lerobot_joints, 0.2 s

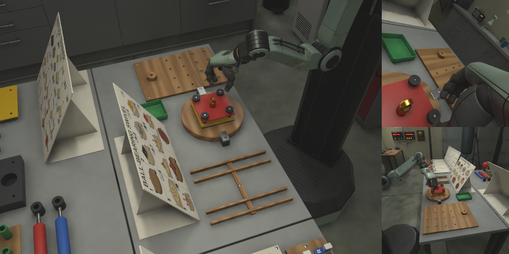R joints 22 0 123 -35 -104 54, 419 -256 110, 0 -1 -100, -2 -100 1, 46, tips 19 23 148, 30 88 150, 8 88 150, -13 48 80. Torso joints 710. Base. Camera 1275 382 1071, -49 -45 -75, -67 75 -2
{"j1.pos": 22.2, "j2.pos": 0.2, "j3.pos": 122.6, "j4.pos": -35.5, "j5.pos": -104.1, "j6.pos": 54.1, "grip.pos": 40, "thumb_x.pos": 19.0, "thumb_y.pos": 23.4, "thumb_z.pos": 148.2, "index_x.pos": 30.4, "index_y.pos": 88.4, "index_z.pos": 150.1, "middle_x.pos": 8.5, "middle_y.pos": 88.3, "middle_z.pos": 149.8, "ring_x.pos": -13.3, "ring_y.pos": 48.5, "ring_z.pos": 79.6, "t1.pos": 710.3, "forward.pos": 0.0, "left.pos": 0.0, "turn_left.pos": 0.0}

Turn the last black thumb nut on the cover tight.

{"j1.pos": 26.3, "j2.pos": 1.3, "j3.pos": 127.2, "j4.pos": -32.4, "j5.pos": -104.9, "j6.pos": 43.9, "grip.pos": 40, "thumb_x.pos": 19.4, "thumb_y.pos": 23.1, "thumb_z.pos": 148.1, "index_x.pos": 30.4, "index_y.pos": 88.1, "index_z.pos": 150.1, "middle_x.pos": 8.3, "middle_y.pos": 88.4, "middle_z.pos": 150.5, "ring_x.pos": -13.3, "ring_y.pos": 48.9, "ring_z.pos": 79.7, "t1.pos": 710.3, "forward.pos": -0.1, "left.pos": 0.0, "turn_left.pos": 0.0}
